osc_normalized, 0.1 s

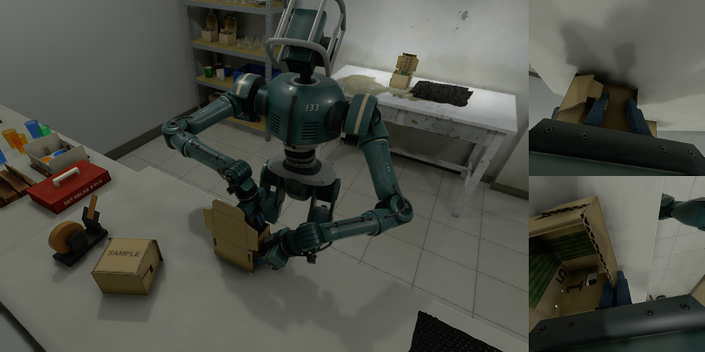R 427 31 73, 0 37 -93, -100 6 2, 3. L 508 63 44, 1 -66 -75, 100 4 -2, 35. Base. Camera 1003 312 782, -71 -34 -62, -43 90 0

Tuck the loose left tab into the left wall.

[0.000, 0.000, 0.000, 0.000, 0.000, 0.000, 1.00, 0.000, -0.016, -0.003, 0.000, 0.000, 0.000, 0.37, 0.000, 0.000, 0.000]
